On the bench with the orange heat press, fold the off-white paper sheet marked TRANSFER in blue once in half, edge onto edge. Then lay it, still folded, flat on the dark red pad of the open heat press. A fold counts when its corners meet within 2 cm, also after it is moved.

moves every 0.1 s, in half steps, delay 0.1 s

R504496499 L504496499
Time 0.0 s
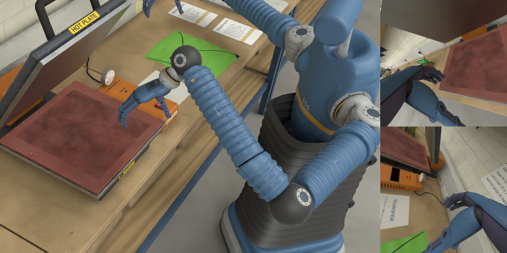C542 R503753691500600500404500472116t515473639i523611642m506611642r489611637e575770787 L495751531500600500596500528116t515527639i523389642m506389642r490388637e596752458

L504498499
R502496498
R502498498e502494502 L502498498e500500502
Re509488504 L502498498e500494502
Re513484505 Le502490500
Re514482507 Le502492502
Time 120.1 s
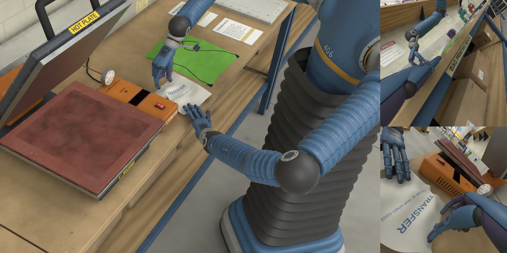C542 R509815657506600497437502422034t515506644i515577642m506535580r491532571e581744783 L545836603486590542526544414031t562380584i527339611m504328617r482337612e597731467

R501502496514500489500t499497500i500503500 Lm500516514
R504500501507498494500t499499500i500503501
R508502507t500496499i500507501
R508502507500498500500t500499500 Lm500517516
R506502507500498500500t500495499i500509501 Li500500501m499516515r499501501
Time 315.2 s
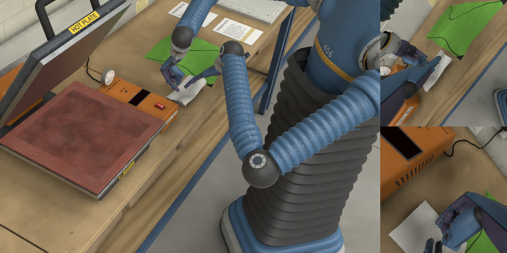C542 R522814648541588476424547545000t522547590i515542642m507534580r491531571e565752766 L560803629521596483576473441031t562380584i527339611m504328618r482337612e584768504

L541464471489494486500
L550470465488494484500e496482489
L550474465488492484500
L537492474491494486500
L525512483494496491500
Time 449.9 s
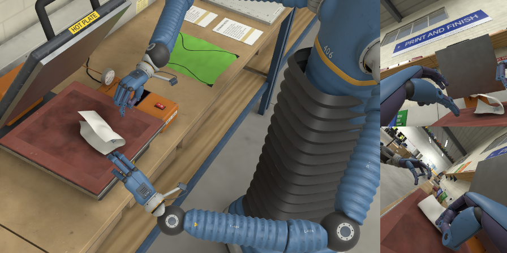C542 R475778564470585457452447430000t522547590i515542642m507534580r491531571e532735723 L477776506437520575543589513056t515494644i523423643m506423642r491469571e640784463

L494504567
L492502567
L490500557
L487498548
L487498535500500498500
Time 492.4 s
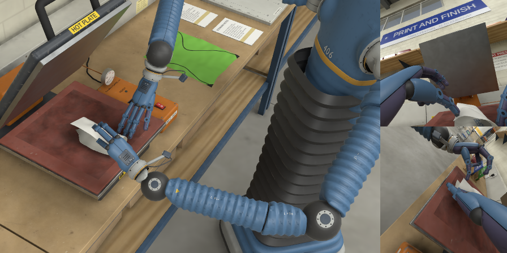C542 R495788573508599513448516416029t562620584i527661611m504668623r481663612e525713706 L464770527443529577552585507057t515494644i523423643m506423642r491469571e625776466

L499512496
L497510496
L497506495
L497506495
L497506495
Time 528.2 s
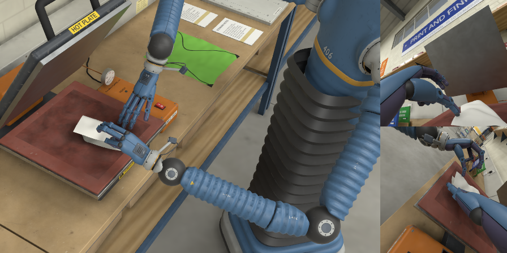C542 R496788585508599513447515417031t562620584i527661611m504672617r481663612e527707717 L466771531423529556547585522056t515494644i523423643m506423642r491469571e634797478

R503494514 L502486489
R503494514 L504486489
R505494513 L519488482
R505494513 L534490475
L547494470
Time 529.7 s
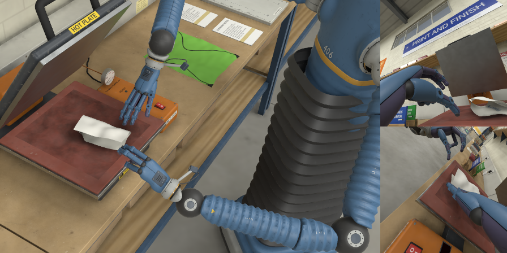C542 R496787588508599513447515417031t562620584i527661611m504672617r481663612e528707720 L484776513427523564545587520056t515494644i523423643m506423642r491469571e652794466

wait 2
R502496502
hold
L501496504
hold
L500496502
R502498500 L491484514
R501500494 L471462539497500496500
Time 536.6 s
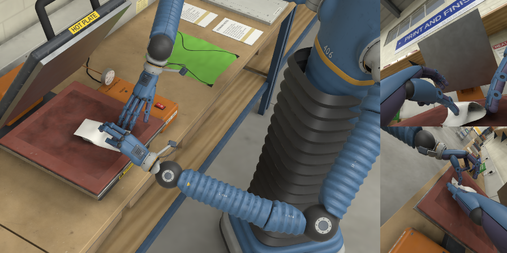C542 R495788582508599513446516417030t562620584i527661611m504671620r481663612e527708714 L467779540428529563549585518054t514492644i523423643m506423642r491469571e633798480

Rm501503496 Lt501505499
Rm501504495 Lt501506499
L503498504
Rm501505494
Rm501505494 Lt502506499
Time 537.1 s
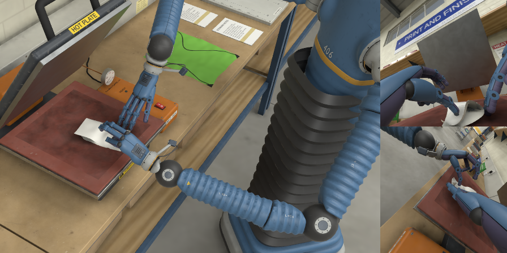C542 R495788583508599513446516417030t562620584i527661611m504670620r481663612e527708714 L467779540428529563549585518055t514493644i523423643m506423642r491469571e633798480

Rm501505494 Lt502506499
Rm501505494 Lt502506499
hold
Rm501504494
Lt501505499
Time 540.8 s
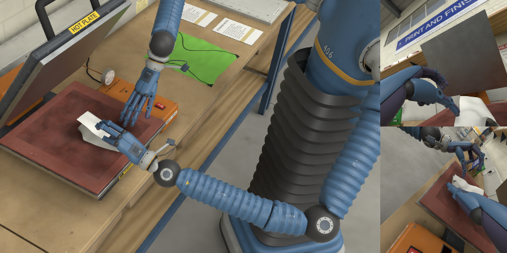C542 R497787587508599513447515417031t562620584i527661611m504673617r481663612e528707719 L465772534428529563549585518056t515494644i523423643m506423642r491469571e631791475

L499484484
L501482484
R502496502 L503482483
L517486476
L534494468
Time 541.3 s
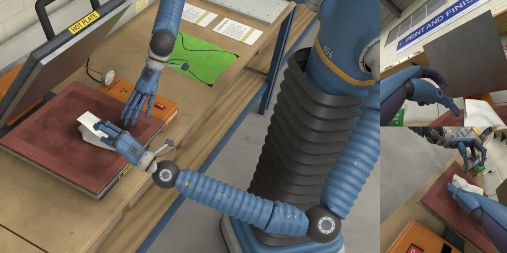C542 R497787588508599513447515417031t562620584i527661611m504673617r481663612e528707720 L464769530428529563549585518056t515494644i523423643m506423642r491469571e631788472

L548500463
L551502463
L551512463500500502500
L549520463503500505500
L548528463506500507500e545536511
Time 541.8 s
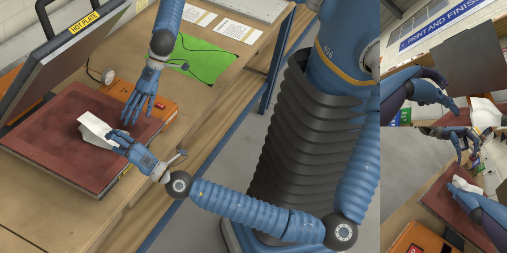C542 R497787588508599513447515417031t562620584i527661611m504673617r481663612e528707720 L477770519427528563548586518056t515494644i523423643m506423642r491469571e645789465

Re498496492 L544530466506502507500
L526520480503502505500
L511504494
hold
L501496504
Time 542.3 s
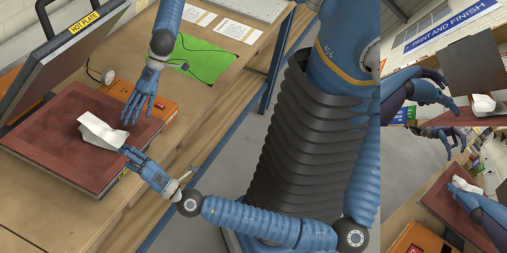C542 R497787587508599513447515417031t562620584i527661611m504673617r481663612e528706719 L484776513427522564545587521056t515494644i523423643m506423642r491469571e652794466

hold
hold
L501496504
hold
L501496504
L501496504
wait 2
R505470495500516500500
R505444487500532500500
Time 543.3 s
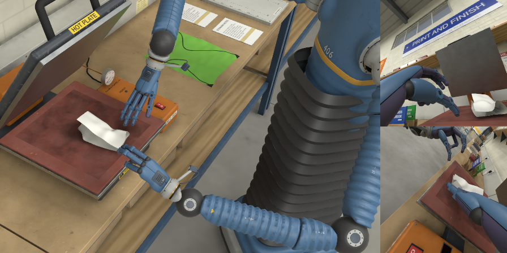C542 R497787588508599513445516418031t562620584i527661611m504673617r481663612e528705719 L483776513427523564545587521056t515494644i523423643m506423642r491469571e651794467

R502432481500538500500
R492438479500536500500
R468452474500528500500
R444470469500520500500
R434480467500516500500
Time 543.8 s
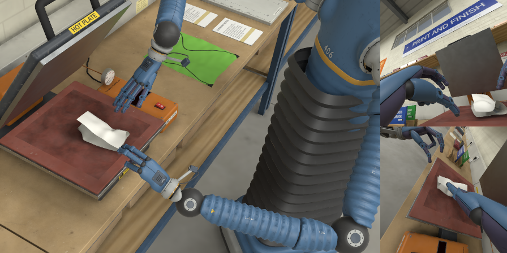C542 R493773581512599510424516438031t562620584i527661611m504673617r481663612e526699711 L484776513427523564545587521056t515494644i523423643m506423642r491469571e651794467

R432482467500514500500e488496441
R432484467500514502500e490494441
R439486470498514502500
R461506482
R485520495
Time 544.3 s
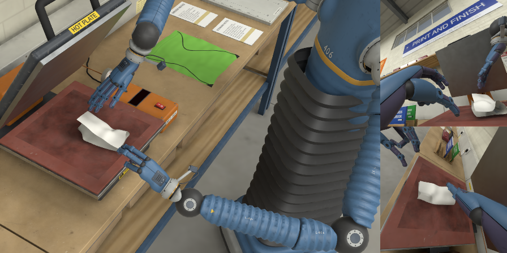C542 R476770573514599509416516448031t562620584i527661611m504673617r481663612e524697699 L483776513427523564545587521056t515494644i523423643m506423642r491469571e651794467

R498524502500500502500
R501522504 L501496504
R500520502
R500520502
R502518502
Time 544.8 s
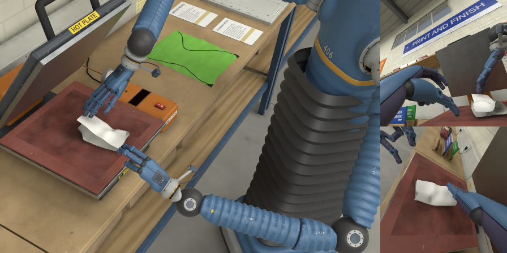C542 R474777571513599509416516449031t562620584i527661611m504673617r481663612e523701697 L483776513427523564545587521056t515494644i523423643m506423642r491469571e651794467

R502516502
hold
R501500504
hold
hold
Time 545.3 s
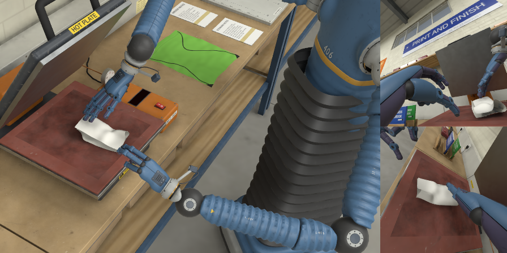C542 R474780571513599509416516449031t562620584i527661611m504673617r481663612e523703697 L483776513427523564545587521056t515494644i523423643m506423642r491469571e651794467

hold
R501500504 L502496502
R501506504
R503508505
R503508505
R503508505
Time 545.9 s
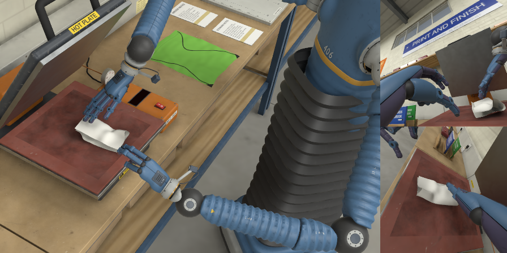C542 R474781572513599509416516449031t562620584i527661611m504673617r481663612e523703697 L483776513427523564545587521056t515494644i523423643m506423642r491469571e651794466

R503508504
R501504504
hold
hold
hold
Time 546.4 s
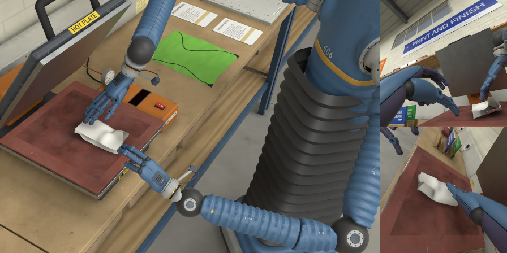C542 R474784572513599509416516449031t562620584i527661611m504673617r481663612e523705697 L483776513427523564545587521056t515494644i523423643m506423642r491469571e651794466

R502490502
R502482502
R502478502
R502478502
R502478502
R500478502
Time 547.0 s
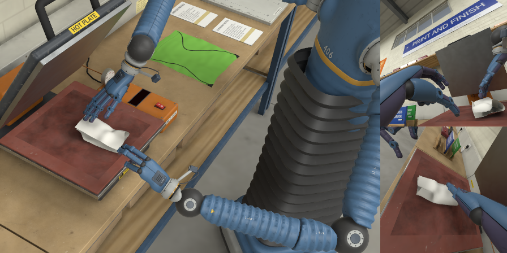C542 R474780572513599509416516449031t562620584i527661611m504673617r481663612e523703698 L483776513427523564545587521056t515494644i523423643m506423642r491469571e651794466

R502478502
R504476501
R507472503
R507470505
R509468506
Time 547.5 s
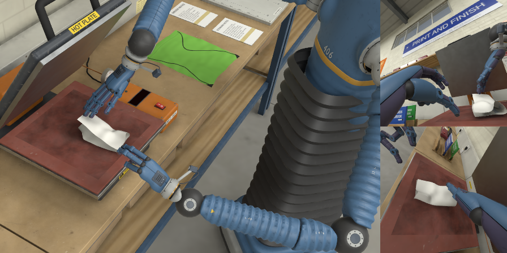C542 R474775572513599508416516449031t562620584i527661611m504673617r481663612e523700698 L483776513427523564545587521056t515494644i523423643m506423642r491469571e651794466

R511470504
R507480503
R503490504
hold
hold
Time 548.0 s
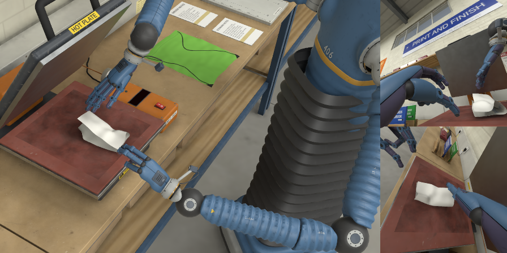C542 R476770572513599509416516449031t562620584i527661611m504673617r481663612e524698699 L483776513427523564545587521056t515494644i523423643m506423642r491469571e651794466

R502496502t501500500
Rt511492504i498494507m500490510r500498502
Rt529460523i493481517m499446529r502468523
Rt519421545i489466525m500386512r505410525
Rt478391553i490460523m502380462r509377481
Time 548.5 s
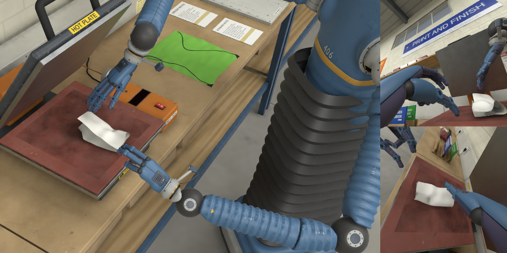C542 R476770572513599509416516449029t583600596i523649623m503639641r483644628e524698699 L483776513427523564545587521056t515494644i523423643m506423642r491469571e651794466

Rt430390534i495471514m503420439r508405437
Ri499483506r505459436
Ri500493502
Rt486488496m501499492r500501491
hold
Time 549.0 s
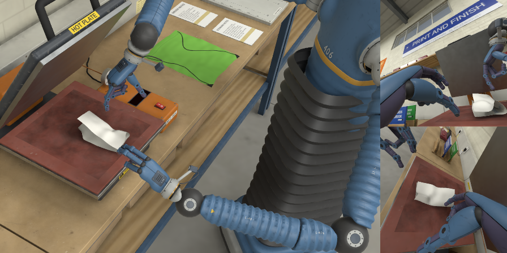C542 R476770572513599509416516449080t520477641i515612642m506534586r491531573e524698699 L483776513427523564545587521056t515494644i523423643m506423642r491469571e651794466

hold
R502496491498490500500t499503501i500497500
R502496481495480503500t500506503i500496501
R503496475495476505500t500520506i500481503m500501497r500500498
R503498477495476505500t500503501i500499500m500501500r500499500
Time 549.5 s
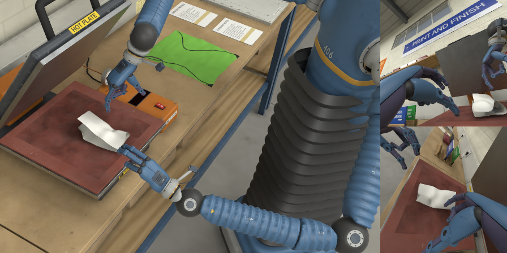C542 R476769569511599508421513441077t515478641i515607643m507534580r491532570e523699698 L483776513427523564545587521056t515494644i523423643m506423642r491469571e651794466

R505498476495476503500t500502499i500499498r500500501
R503498477495476503500t500497498i500503498
R503496477495476503500t500502499i500494499
R503494477495476503500t500504501i500491500
R503494477495476503500t500504503i500489500e499508484
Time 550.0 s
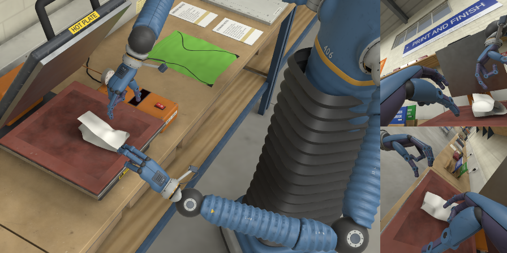C542 R476770562506600506436508424067t515485641i515599642m507535580r491532571e523702695 L483776513427523564545587521056t515494644i523423643m506423642r491469571e651794466

R503496477495476503500t500506500i500495500e498512480 Le495502505
R503498477495476505500t500508499i500495500
R501490475495476505500t500505498i500494500
R506506478495478503500t500504500i500491500
R503506477495478503500t500508499i500495500
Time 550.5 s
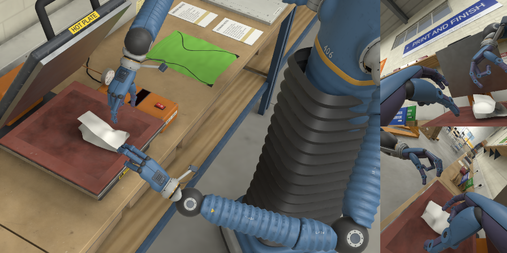C542 R476770555502600503454503411055t515490644i516587642m507535580r491532571e522706692 L483776513427523564545587520056t515494644i523423643m506423642r491469571e652794467

R502504481496484503500t500510500i500495500
R503510487498490500500t500507501i500494500
R502510491498494500500t500507501i500491500
R501510496t500509501i500490500e499506486
R502510498t499510501i499495500e499502486
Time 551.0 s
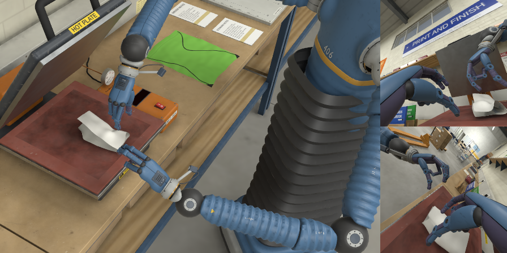C542 R476773550500600500464500407038t515503644i516576642m507535580r491532571e522709688 L483776513427523564545587521056t515494644i523423643m506423642r491469571e652794467

R502510500t499510501i499495500
R502510500t499503500i500495499m500499499r500500498
R502510498t500502500i501494499m500499497r500500496
R502512498t499501500i500499500m500498500r500499500
R504512497t500504500m500498501r500500501
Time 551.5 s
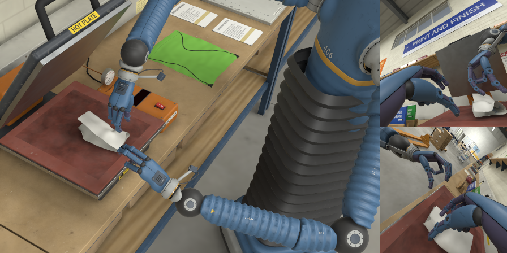C542 R476776549500600500464500407027t516509644i515567641m507536579r491532568e522710687 L483776513427523564545587521056t515494644i523423643m506423642r491469571e651794467

R504510497t499504500r500500502
R502508498t499500500
R502504500t499503500i500496499m500498499r500500499
Rt499502500i500499500m500498501r500500501
Rt499502500i500499500
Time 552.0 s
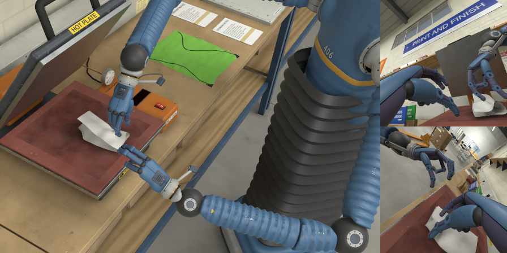C542 R476779548500600500464500407027t516510644i515568642m506536580r491531570e522711686 L483776513427523564545587521056t515494644i523423643m506423642r491469571e651794467

Rt499504501i500498500m500499498r500500498
R501498504t499503500i500501500m500499501r500500499
R501502504496500501500t499502500i500499500m500499500
R501506504493500504500t499503500i500497499m500499498r500500499
R501508504489500504500t499502500i500499500m500499501r500500501
R503506504489500504500t499505500i500499500
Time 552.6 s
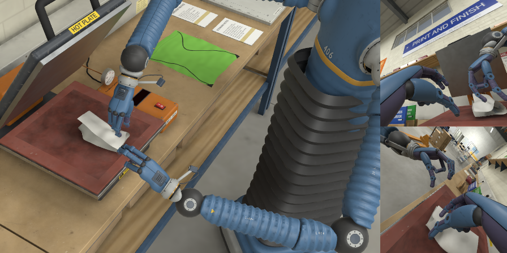C542 R476781547499600497464497407023t516512644i515565641m506536579r491531569e522713688 L483776513427523564545587521056t515494644i523423643m506423642r491469571e651794467

R501508504491500504500
R501508504491500504500t499505500i500498501
R503508504491500504500t499501500i501500500
R503506505488500502500t499504500i500496499m501498498r500500498
R503506505488500502500t499501500i500498500m500498501r500500501
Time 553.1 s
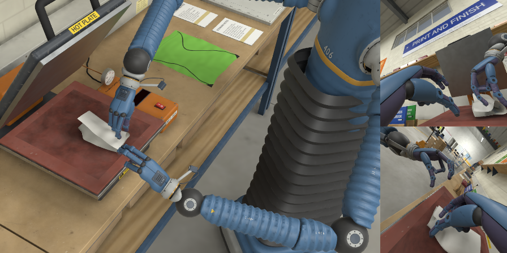C542 R476784547495599488465487407020t516515644i515565642m506536580r491531570e523718693 L483776513427523564545587521056t515494644i523423643m506423642r491469571e651794467

R503508505491500504500t499505500r500500501
Ri500498500m500499500r500501500
Rt499501500i500499500m500499501r501500500
Rt499503500r500499500
Rt499512501i501490497m501499499r500500499
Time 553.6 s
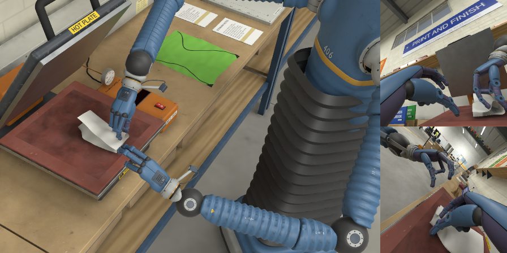C542 R476785547493598483465481408016t516518644i515562642m506536580r491532570e523720695 L483776513427523564545587521056t515494644i523423643m506423642r491469571e651794467

R501496504498500500500t499502500i500499500m501499501r499500500
R501496506494500501500
R504496507492500502500t499501499i500500501m500498499r500500499
R504498507493500504500t498504500i500497499m500499496r500501497
R503498505491500504500m500500496r500500496
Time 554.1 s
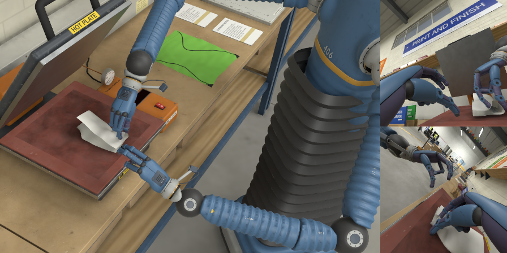C542 R476785548492597479465478409012t517520645i516559642m506536579r491532569e524721697 L483776513427523564545587521056t515494644i523423643m506423642r491469571e651794467

R503498505491500504500t498504500i500498499m500500496r500500496
R504496507490500502500m500500496r500501497
R504496507491500504500i500499500
R501496506491500504500t499502500i500499500r500501499
R503498505i500499500
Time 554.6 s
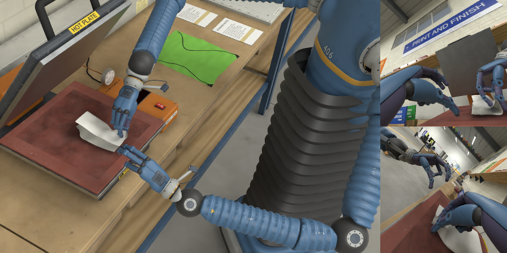C542 R476785548489595472466470411007t516524645i516556641m506537576r491533564e524724701 L483776513427523564545587521056t515494644i523423643m506423642r491469571e651794467

R503498504t499502500i500498500m501499497
hold
Rt499502500
Rt499502500m500498497
Ri500499500
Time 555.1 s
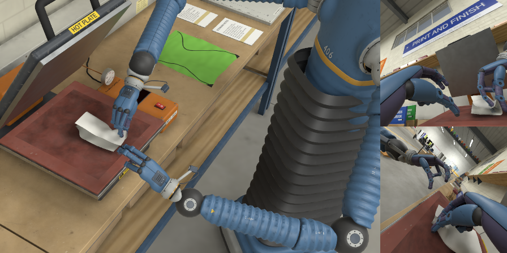C542 R476785548488595470466467412005t516525645i516555641m507537575r491533564e525725702 L483776513427523564545587521056t515494644i523423643m506423642r491469571e651794467

hold
Rt499502500
hold
Ri500499500
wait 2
R503498504498500500500t499502500
hold
R503498505498500500500
R503496505498500500500
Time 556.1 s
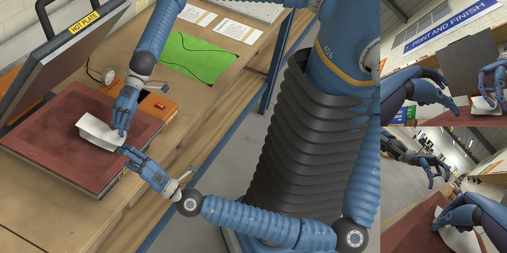C542 R476785549488594469467467412003t516526645i516553641m506536574r491533564e525726703 L483776513427523564545587521056t515494644i523423643m506423642r491469571e651794467

R503498505496500501500
hold
R503498504
R503498504498500500500
hold
